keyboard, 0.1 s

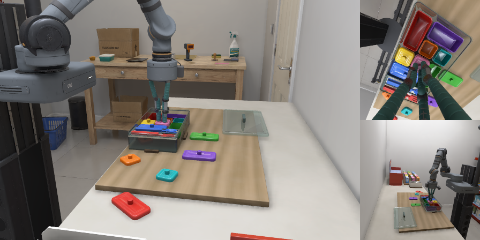R -60 331 987, -1 100 0, 48 0 88, 11. Base. Camera 409, 0 33 95, 100 0 0

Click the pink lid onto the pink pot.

> f1 x11
